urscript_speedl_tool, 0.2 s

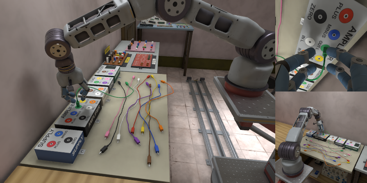R -246 393 648, 2 95 31, -94 12 -31, 20, tips 18 -18 147, 18 18 147, -18 18 147, -18 -18 147. Base. Camera 514, 1 49 87, 100 -2 0

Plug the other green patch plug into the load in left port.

speedl(in_tool([-0.022, -0.043, -0.027, 0.20, 0.01, -0.67]), a=5)
rq_move(220)
set_thumb([0.000, 0.010, 0.000])
set_index([0.000, -0.012, 0.000])
set_middle([0.000, -0.012, -0.001])
set_ring([0.000, 0.009, 0.000])
set_base([0.000, 0.000, 0.00])
